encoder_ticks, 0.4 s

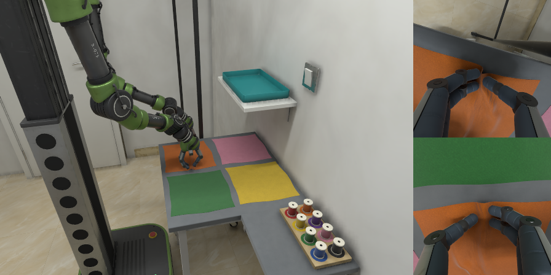R joints -46 5 56 -46 -40 -104, 395 29 16, 0 0 -100, -100 0 0, 17, tips 0 -15 143, 12 18 145, -12 18 146. L joints 1 -10 72 -16 -23 -157, 402 236 15, 0 0 -100, 98 18 0, 4, tips 0 9 141, 12 -12 144, -12 -12 144. Torso joints 845. Base. Camera 263 -1042 777, 17 85 -50, 98 -21 -3
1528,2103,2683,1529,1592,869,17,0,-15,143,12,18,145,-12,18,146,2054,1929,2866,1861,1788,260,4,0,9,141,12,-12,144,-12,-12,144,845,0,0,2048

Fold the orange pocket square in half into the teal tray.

1528,2105,2676,1522,1595,876,17,0,-18,145,12,19,146,-12,18,147,2055,1929,2867,1862,1788,259,21,0,19,146,12,-19,148,-12,-19,147,844,0,0,2048
